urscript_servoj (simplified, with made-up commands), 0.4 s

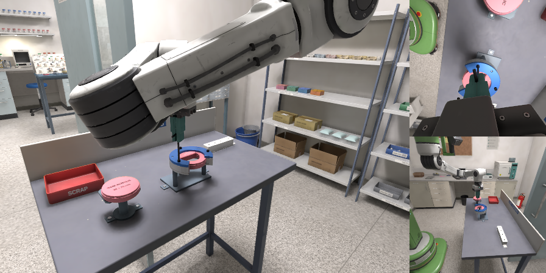R joints -76 66 91 121 -69 -101 -160, 666 76 188, 1 0 -100, 89 46 0, 4. Torso joints 570. Base. Camera 123 438 441, 71 -61 -36, -64 -76 2
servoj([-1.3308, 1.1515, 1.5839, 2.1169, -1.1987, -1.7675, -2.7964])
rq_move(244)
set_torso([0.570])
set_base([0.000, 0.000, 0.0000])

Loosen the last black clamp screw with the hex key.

servoj([-1.1823, 1.1944, 1.5097, 2.1034, -1.2682, -1.8071, -2.8315])
rq_move(255)
set_base([0.000, 0.000, 0.0001])
